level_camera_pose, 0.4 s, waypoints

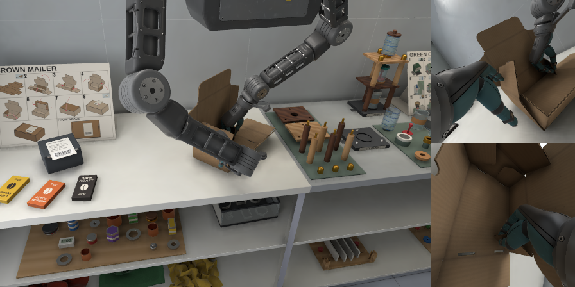R 102 733 1190, 5 95 31, -88 19 -43, 0, tips 11 37 124, 20 50 124, 3 48 123, -12 46 119. L 25 670 983, -29 79 54, 43 61 -66, 96, tips 15 12 123, 21 -97 126, 4 -106 125, -13 -107 121. Base. Camera 762, 3 55 84, 100 -5 0
R526683548505595531412519457000t500500500i500500500m500500500r500500500 L506668496471579554543561434096t500500500i500500500m500500500r500500500 B500500500

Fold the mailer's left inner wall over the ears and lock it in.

R526683548507595531411520460000t502528488i500487494m502494497r501496499 L491668500484579559528561426096i500499500
